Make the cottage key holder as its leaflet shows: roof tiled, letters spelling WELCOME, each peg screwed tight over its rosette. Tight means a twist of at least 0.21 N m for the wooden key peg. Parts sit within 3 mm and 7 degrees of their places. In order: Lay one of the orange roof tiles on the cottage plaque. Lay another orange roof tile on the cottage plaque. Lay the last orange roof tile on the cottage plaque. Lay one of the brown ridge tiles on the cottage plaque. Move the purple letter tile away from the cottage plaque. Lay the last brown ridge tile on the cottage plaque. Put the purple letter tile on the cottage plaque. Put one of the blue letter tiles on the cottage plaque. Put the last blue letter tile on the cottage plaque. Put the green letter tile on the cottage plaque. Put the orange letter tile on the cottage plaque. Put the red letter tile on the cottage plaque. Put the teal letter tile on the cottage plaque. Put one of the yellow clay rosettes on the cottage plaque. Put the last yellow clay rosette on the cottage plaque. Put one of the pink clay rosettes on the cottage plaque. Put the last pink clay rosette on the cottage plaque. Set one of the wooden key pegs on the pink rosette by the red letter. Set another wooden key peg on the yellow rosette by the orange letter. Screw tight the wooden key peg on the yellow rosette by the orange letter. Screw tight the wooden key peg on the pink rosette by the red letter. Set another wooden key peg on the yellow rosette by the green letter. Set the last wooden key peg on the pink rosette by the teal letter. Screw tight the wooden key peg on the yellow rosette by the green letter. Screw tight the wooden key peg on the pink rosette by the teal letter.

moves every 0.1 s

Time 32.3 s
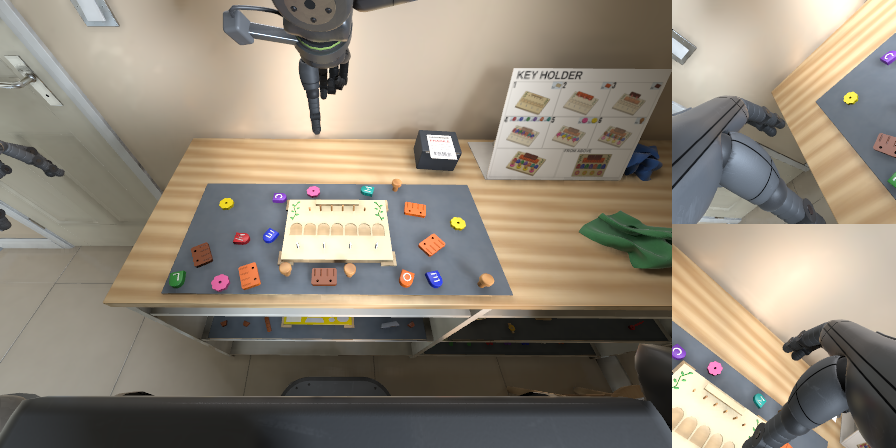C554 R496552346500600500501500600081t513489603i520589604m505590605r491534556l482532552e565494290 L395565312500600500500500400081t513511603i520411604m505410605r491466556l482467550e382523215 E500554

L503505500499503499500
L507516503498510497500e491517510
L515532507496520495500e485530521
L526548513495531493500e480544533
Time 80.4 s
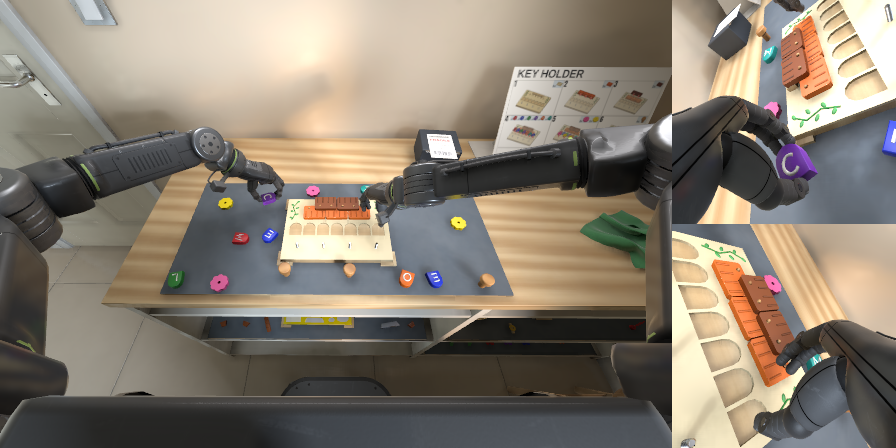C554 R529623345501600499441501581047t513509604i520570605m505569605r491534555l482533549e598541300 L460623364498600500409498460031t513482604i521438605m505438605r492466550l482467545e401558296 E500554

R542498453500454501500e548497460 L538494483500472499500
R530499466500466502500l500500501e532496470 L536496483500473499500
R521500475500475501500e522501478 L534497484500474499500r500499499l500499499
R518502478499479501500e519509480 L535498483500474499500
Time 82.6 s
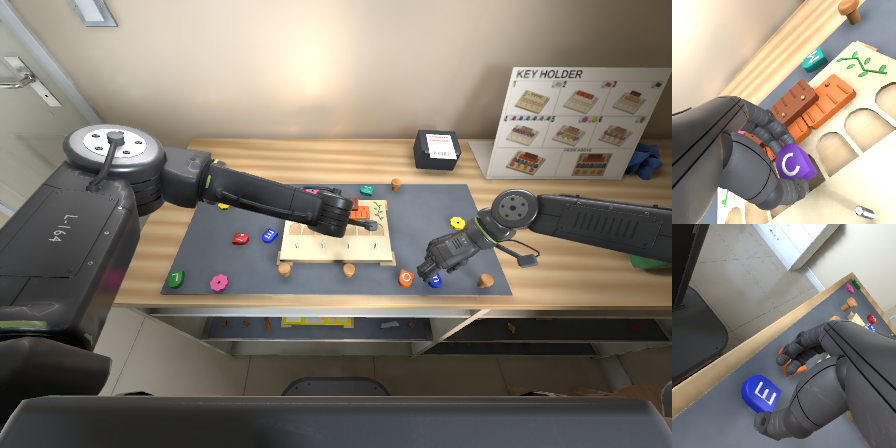C554 R560629311500600500403500475047t513509604i520570605m505569605r491534555l482533550e625552270 L504627345499600505499505400031t513482604i520438605m505438605r491465547l482465543e433555312 E500554

hold
hold
hold
R499500499t500502500i500497500m500498500 Lt501479494r500499499
R498502499501501500500t500507500m500497500 L499500498501502499500
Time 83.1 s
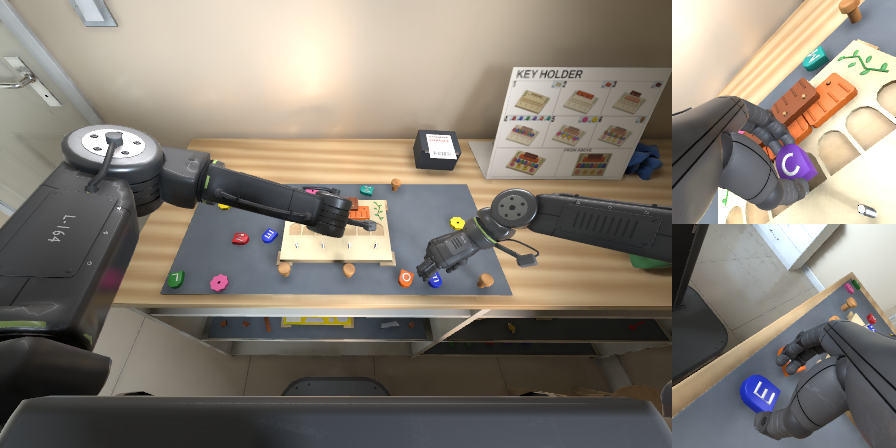C554 R559629312500600500403500475045t513510604i520568605m505568605r491534555l482533550e624552270 L503628345499600505499505400031t512482604i520438605m505438605r491464547l482465542e433555312 E500554

R498504500501503500500t500502500m500499500 L500500497501503499500
R497505500501504500500t500507500i500497500m500497500 L499502497
R498506500500504500500t500498500i501500500m500501500 L500504498
R498506500i500501500m500501500 L499505499500501500500
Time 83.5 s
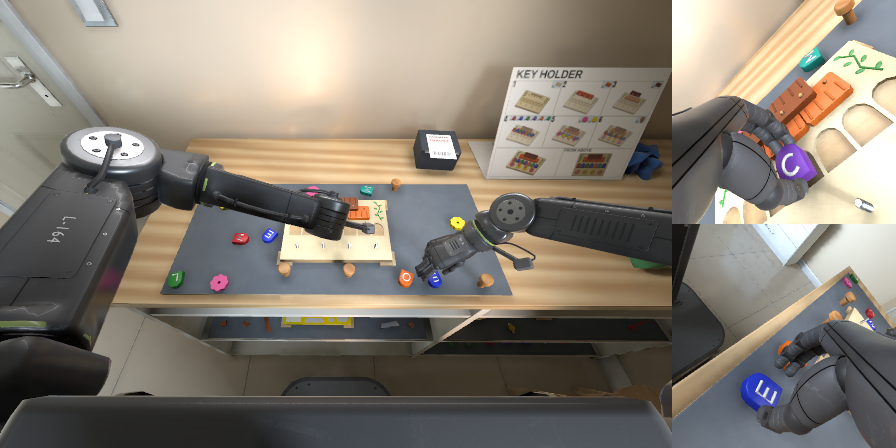C554 R559630312500600500402500479038t513515605i520566605m505566605r491534555l482533550e624553270 L503628345500600506497506400031t512482604i520438605m505438605r491464547l482465542e432556312 E500554

R499507500m500501500 L500506499
R499507500 L499506499
R499507499 L499506498
R499506499
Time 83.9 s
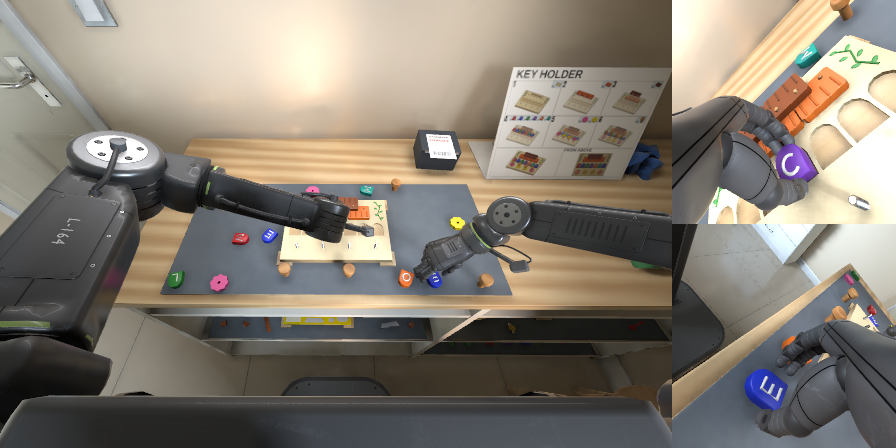C554 R559633312500600500402500480043t513512604i520567605m505567605r491534555l482533550e624554271 L503631345500600505496505400031t512481604i520438605m505438605r491464547l482465542e433557312 E500554

R499505499
R499503499
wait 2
R499500499
hold
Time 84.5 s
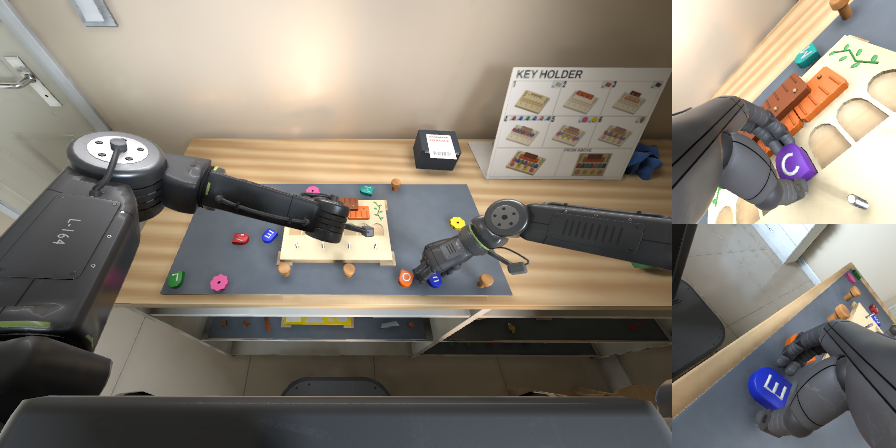C554 R559634312500600500402500480043t513512604i520567605m505567605r491534555l482533550e624554271 L503631345500600505496505400031t512481604i520438605m505438605r491464547l482465542e433557312 E500554

L499499499
hold
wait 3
R500499499t500505500i500495500m500495500 L499500499500499500500t501488498i500506499m500506499
Rt500511500i500489500m500489500 L499501499t500499500i500501500m500501500
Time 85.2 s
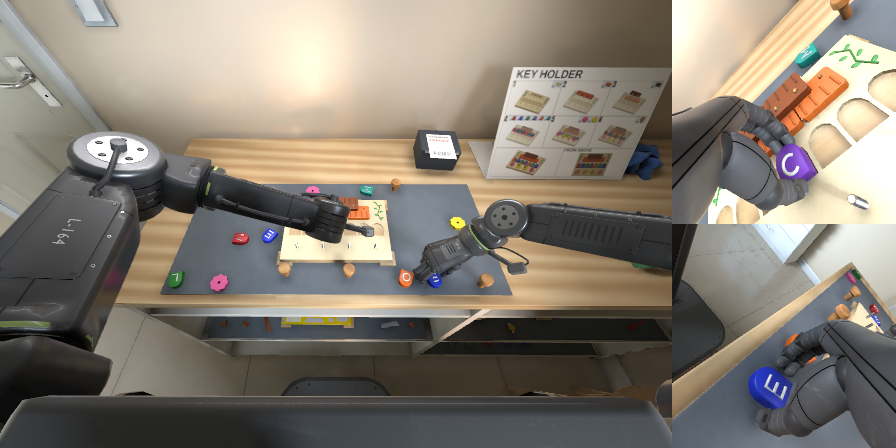C554 R559635312500600500402500480038t513514605i520565606m505564605r491534555l482533550e624554271 L503631345500600505497505400032t512482604i520438605m505438605r491464547l482465542e433557312 E500554

Rt500512500i500488500m500488500 Lt500501500i500499500m500499500
R500499498500500499500t500503500i500497500m500497500 Lt500501500i499498500m500499500
Rt501507499i500498499m500498499r500500499l501500499 L499501499500501499500t500502500i500498500m500498500
R499498499t501516496i499494498m499495497r500500497l501500498 Lt500503500i500498500m500497500
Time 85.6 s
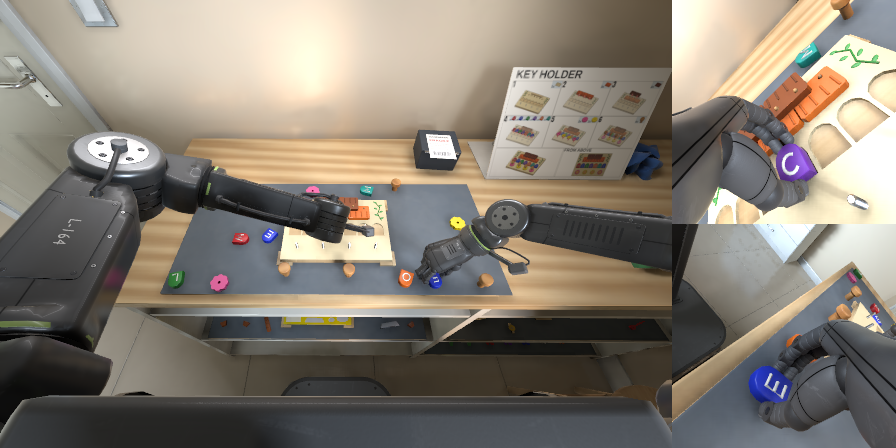C554 R559634312500600500402500480027t513519605i520559606m506559606r491534555l482533550e624554271 L503631345500600505497505400034t512483604i520435605m505436605r491464547l482465542e433557312 E500554

R499490499t502522493i499490497m499490496 Lt500508500i500496500m500494500r500500501l500501501
R499483500500502500500l500500498 L499500500t501509500i500497500m500493500r500502505l500502504
R500481499500511500500t502522493i499487497m500488496r500500498l500500498 L499496500m500493500r500501504
R500486499500523500500t502521493r500500498 L499491500t501507501m500492501r500501506l501501505
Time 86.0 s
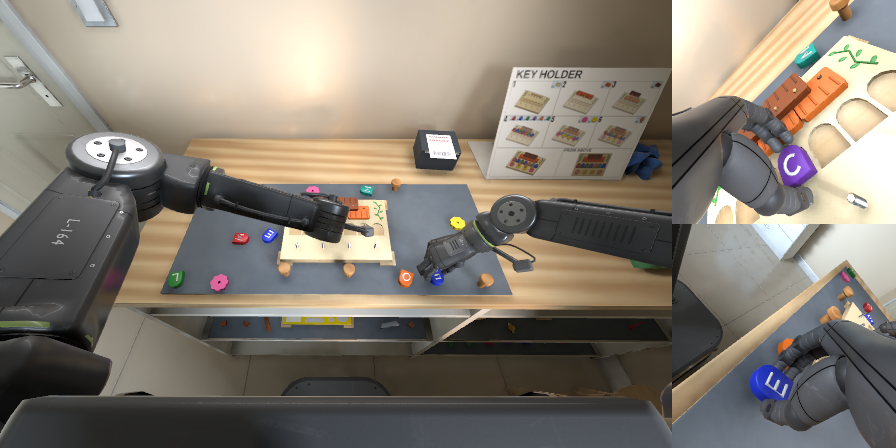C554 R559630312501600500401501485025t513521604i520558605m505558605r491534552l482533547e625553270 L503630345501600505496505400045t513491604i520433605m505433605r491465551l482467546e432557312 E500554

R501492498500536500500r500500498l501500498 L499484500t500502501
R502496498500545500500 L497480500500498500500t500498501m500493501r500501504l501500503e499481501
R501497498501546501500r500500498l500501498 L485482499500490500500t500497500r500500502e501472502
R500498498501543501500 L469487498499479500500t500497500m500503500r500500501l500500501e501465501
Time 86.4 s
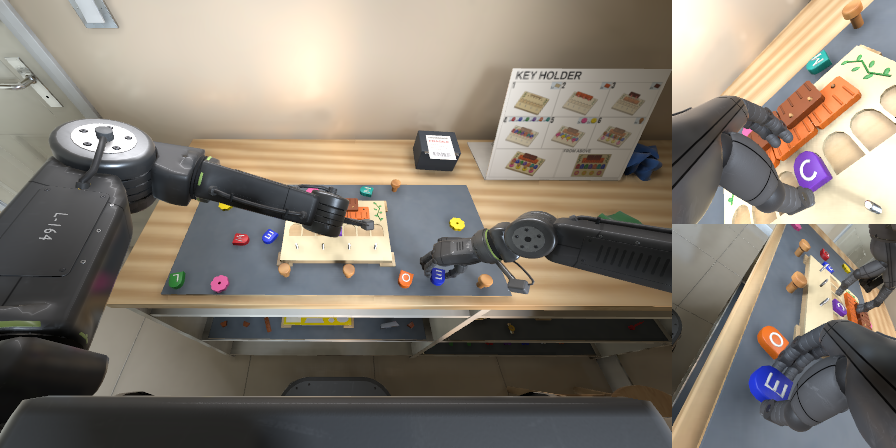C554 R560630312501600500404501526024t513521604i520558605m505558605r492534550l482534545e628552260 L502626345501600505499505400049t513491605i520432605m505427606r492466555l482467549e432553312 E500554

R500499498501539501500e506505479 L447493496496464500500m500505500e499459499
R500499498500535501500r500501498l500501498 L429496496495451499500m500505500e497454496
R500501498500529501500 L416498495495443499500e496451493
R500503499501522500500 L413499495497440500500e495459492
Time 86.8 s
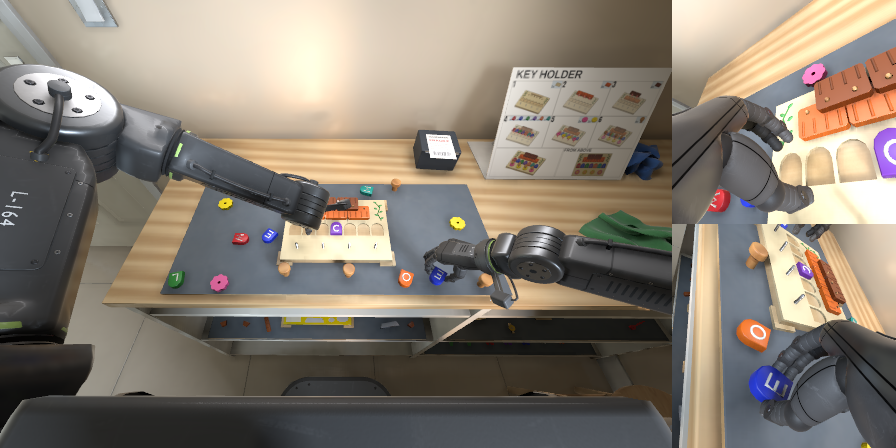C554 R560629312500600500424500565024t513521604i520558605m505558605r492534548l482535543e630553254 L480624343501600500551500414045t513489605i520432605m505432606r492466555l482467550e430539311 E500554

R499508500501514500500 L424505495499447501500e498472494
R499512500r500501499 L440512496500457501500e498489497
R499513499 L462514497500473501500
R500511499 L480512498
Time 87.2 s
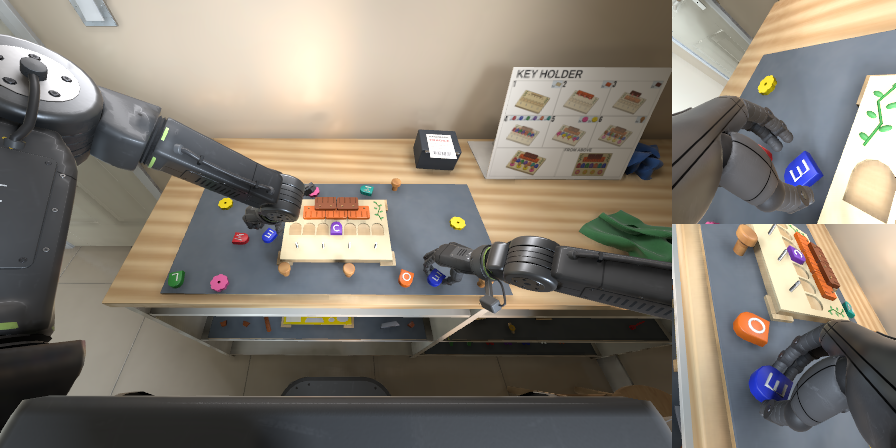C554 R560633312500600500430500572024t513521604i520558605m505558605r492535547l482535543e630555255 L461627343501600500583499445044t513489605i520432605m505432606r492466555l482467550e429532310 E500554

R500507499 L492507499
R500504499
hold
R499501499
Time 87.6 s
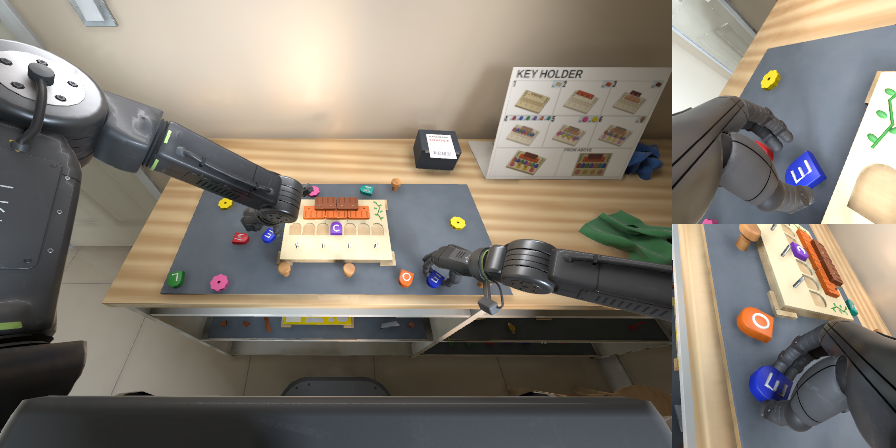C554 R561634312500600500430500571024t513521604i520558605m505558605r492535547l482535542e630555255 L460628343500600500585500447044t513489605i520432605m505432606r492466555l482467550e429533310 E500554

hold
hold
hold
L500507499500499500500
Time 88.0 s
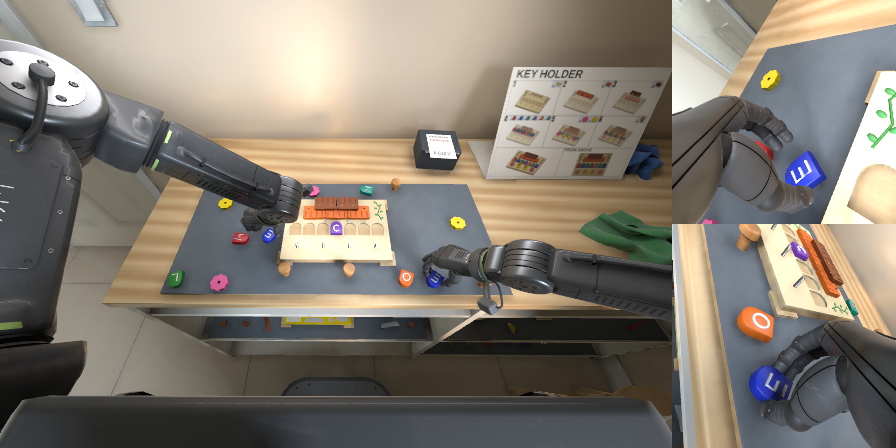C554 R561634312500600500430500572024t513521604i520558605m505558605r492535547l482535542e630555256 L460629343500600500585500447044t513489605i520432605m505432606r492466555l482467550e429533310 E500554

L501514498
L501517498
L500514499500499500500
hold
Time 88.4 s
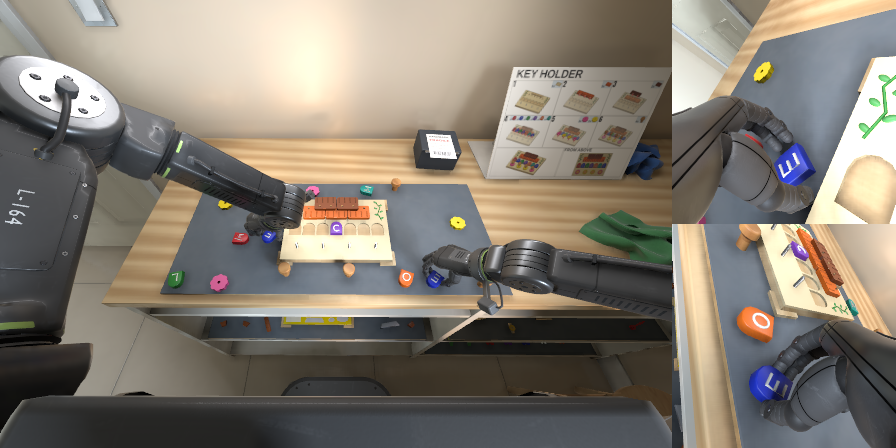C554 R561634312500600500430500572024t513521604i520558605m505558605r492535547l482535542e630555256 L461634342500600500585500448044t513489605i520432605m505432606r492466555l482467550e430537311 E500554

hold
L499501499
hold
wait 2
R499499499500499500500t501512497i499494498m500495498 L499499499t500495500i500506500m500506500
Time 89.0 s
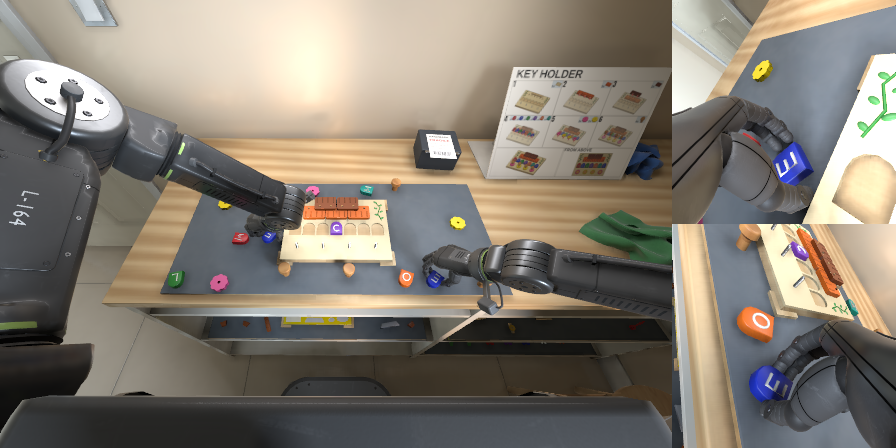C554 R561634312500600500430500572024t513521604i520558605m505558605r492535547l482535542e630555256 L461634342500600500585500448044t513489605i520432605m505432606r492466555l482467550e430538311 E500554

Rt500501500i500499500m500499500 L498499499t500490500i500511500m500512500
Rt500499500i500501500m500501500 Lt500489500i500512500m500513500
R499499499500500500500t500499500i500502500m500502500 Lt500489500i500506500m500506500
R499499499500501500500t500499500i500502500m500502500 Lt500499499m500502499
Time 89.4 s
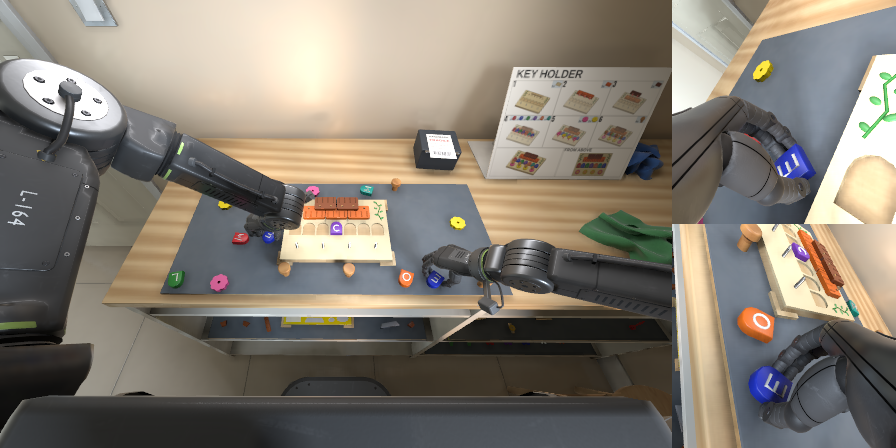C554 R560634312500600500430500571029t513518605i520559606m506560605r492535547l482535542e630555256 L460634342500600500585500448027t513482605i521442606m505442606r492466555l482467550e430538311 E500554

Rt500498500i500503500m500503500 L499498498t500490497i499505498m500505497r500500499
Rt500496500i500504500m500504500r500500502l500499503 L499494499t501482494i498509497m500510496r500500497l500500498
R499498499t500497500m500502500r500499503 L499488499t502476493i498511497m500511496l501500498e502491499
R499491499m500501500r500499506l500498505 L499481499t502477493
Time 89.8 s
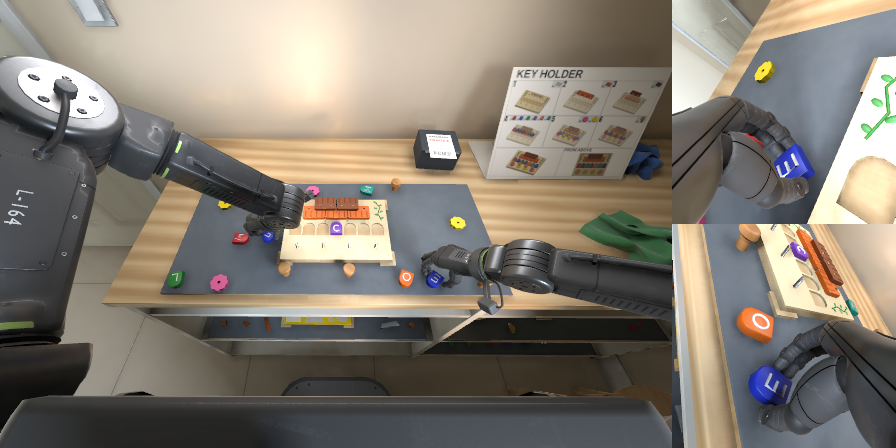C554 R560634312500600500430500572035t512515605i520563606m506563605r492535549l482534545e630555255 L460633342500600500585500448025t513480604i520443605m506443605r492466553l482467548e430537311 E500554

R499483499500499500500l500500503 L500475499500503500500i499511497m499512496r500500498l501499498
R499482499500494500500l500500502 L504475499500515500500r500500498
R499486498500488500500r500500502l501500501 L510479500500531500500r500500498l500500498
R499492498500479500500r500500502l500500501 L516486500500549500500
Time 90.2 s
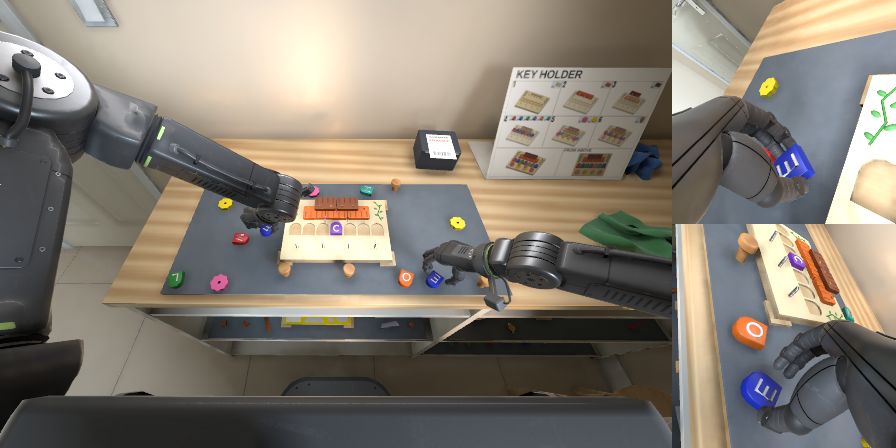C554 R560630312500600500427500568036t512515605i520564606m506563605r492534553l482534548e630554254 L462625342500600500578500437025t513480604i520443605m505443605r492466551l483467546e428530309 E500554

R499495498500471500500l500500501 L521492500499562500500r500500498l500500498e464503487
R499496499500464500500l500500501 L523495500499570500500e445521481
R498497499500458500500r500500501 L524496500500573499500e436536476
R497497499500449500500 L522496501501574499500r500499498l500499499e441539473
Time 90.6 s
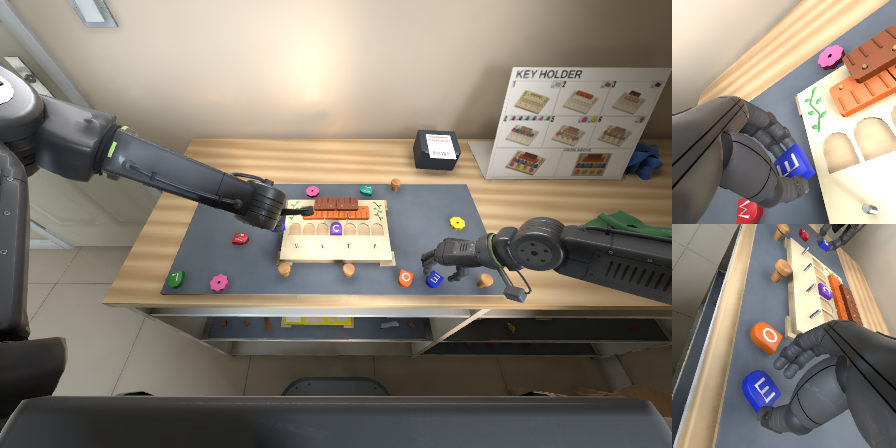C554 R561629311501600500407501538036t512515605i520564606m506563605r492534555l482533549e629553257 L469623343499600498516498401025t513480604i520443605m505443605r492466549l482467544e414534304 E500554

R496498498500441500500 L522496502501574499500e453532475
R497498498500433501500l501500501 L521497501501572499500e472520483
R497498498499430501500 L520498502501567498500e489506493
R497499498499437501500 L517498502501555497500e503498502
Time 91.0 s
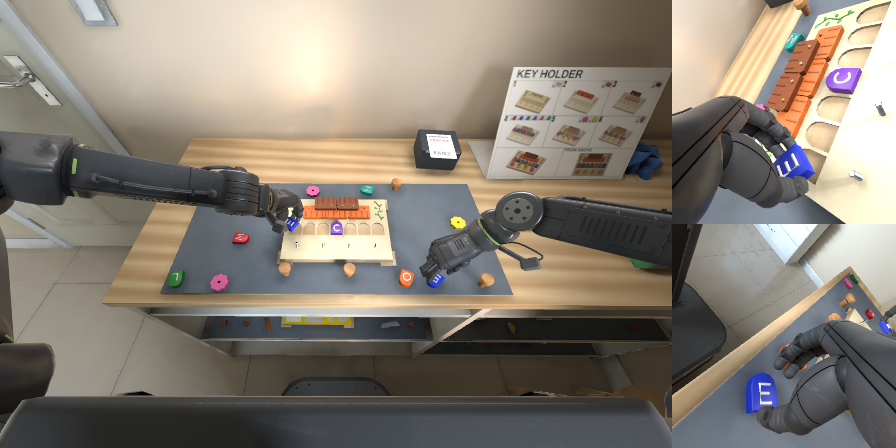C554 R560628311501600500405501469036t512515605i520564606m506563605r492534555l482533550e625553270 L476623343497600498440497420025t513480604i520443605m505443605r492465548l482466544e403541298 E500554

R498499498499450501500l500499500 L514497503501541497500e505499504
R498500498499468500500 L511497502501530497500e506505505
L509499500500525498500e505512505
L510500500500528499500e503520504
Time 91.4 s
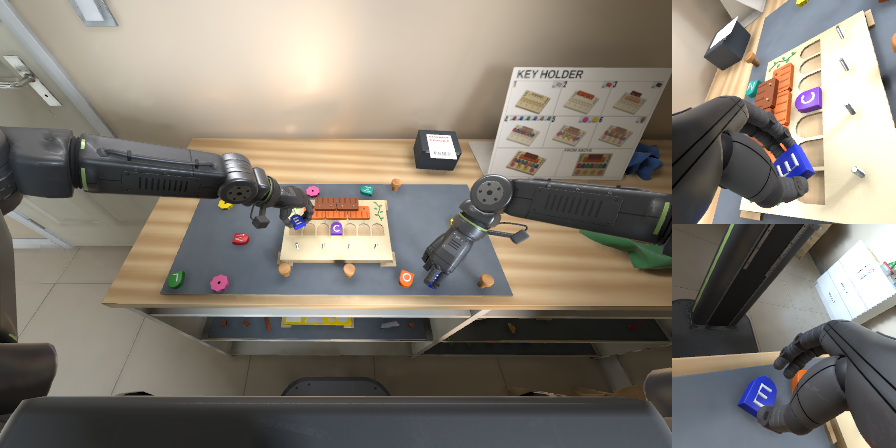C554 R560628310499600500427499432036t512515605i520564606m506563605r492534556l482533550e619553279 L480622343499600500414499449025t513480604i520443605m505443605r492465548l482466544e405542299 E500554

L511501500500533499500e504529505
L513502500500537499500e510534508
L513504499500537498500e515533510
L509510499500528499500
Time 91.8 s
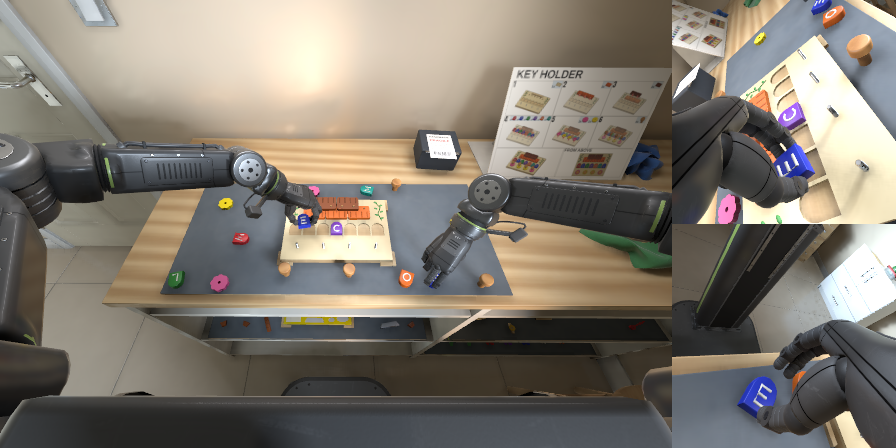C554 R560628310500600500429500430036t512515605i520564606m506563605r492534556l482532550e619553280 L484623344499600500401499487025t513480604i520443605m505443605r492465548l482466544e407551301 E500554

L505514499
L501513498
hold
R500499499 L499502499
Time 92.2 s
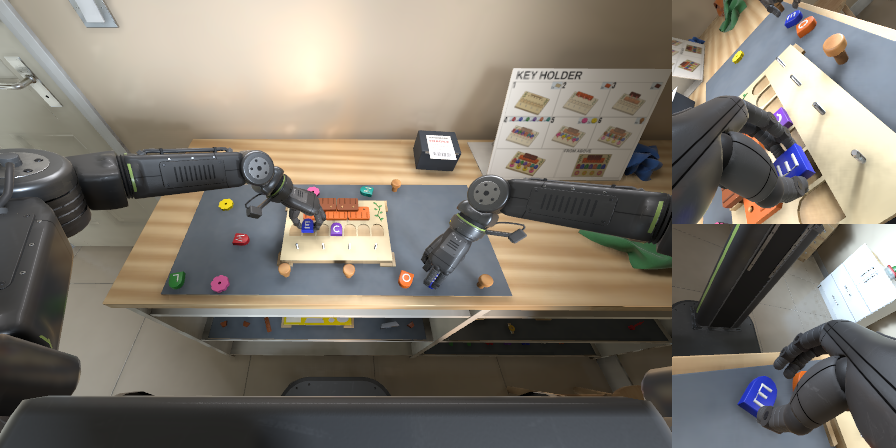C554 R559629310500600500429500430036t512515605i520564606m506563605r492534556l482532550e619553280 L486628344500600500400500501025t513480604i520443605m505443605r492465548l482466544e410556303 E500554

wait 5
L500499499
hold
hold
R499501499t500495500i500505500m500506500 L501499499
R499503498501499500500t500493500i500507500m500508500 L501500499500501499500
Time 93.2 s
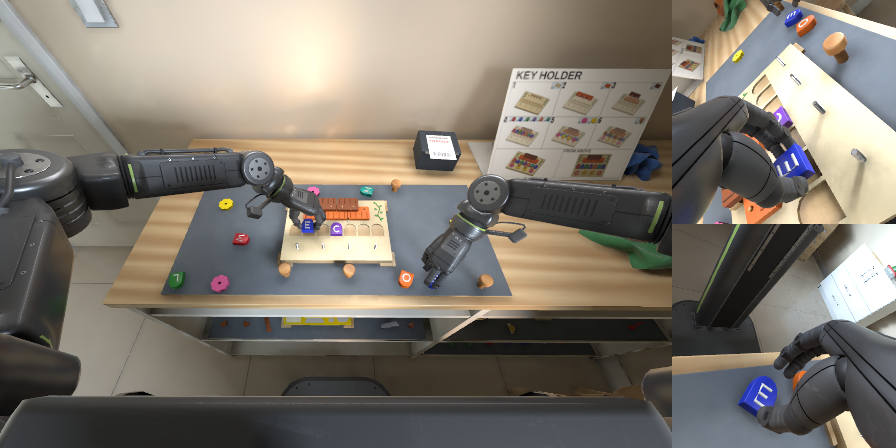C554 R560629311500600500429500430037t512515605i520564606m506564605r492534556l482532550e619553280 L486628344500600500400500501025t513480604i520443605m505443605r492465548l482466544e410556303 E500554

R498505498 L501502498
R498506498501498500500 L501504498
R498506499500498500500 L500505498
R498506499 L500506499
